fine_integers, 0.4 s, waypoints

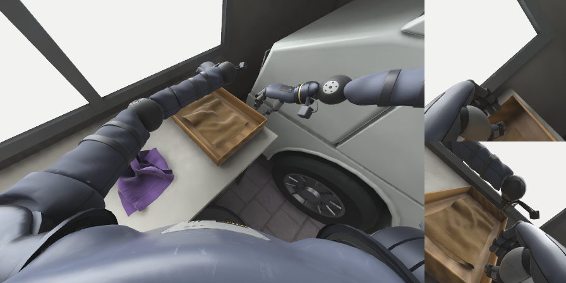R 527 -164 136, 17 22 -96, 59 76 27, 20, tips 15 29 125, 21 64 126, 4 64 126, -12 65 122, -28 67 109. L 751 63 99, 34 22 -92, -77 -49 -40, 20, tips 15 -29 124, 21 -64 125, 4 -65 125, -13 -64 122, -28 -67 109. Base. Head 3 58. Camera 119 4 536, 53 3 -85, 6 -100 0
52740,-16387,13601,9734,28650,4012,2009,1510,2915,12450,2077,6440,12557,375,6409,12572,-1242,6497,12174,-2766,6690,10902,75087,6313,9934,-24242,13291,-2767,1980,1484,-2939,12429,2103,-6385,12546,423,-6454,12529,-1294,-6442,12153,-2785,-6672,10934,0,0,0,577,10115

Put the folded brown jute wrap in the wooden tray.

52466,-17398,13595,10069,28497,3992,2013,1518,2915,12454,2073,6384,12581,378,6404,12575,-1244,6493,12177,-2768,6733,10899,74908,8095,9895,-24416,12927,-2692,1996,1472,-2942,12431,2101,-6400,12550,425,-6467,12535,-1296,-6438,12156,-2790,-6732,10933,23,0,-395,554,10105
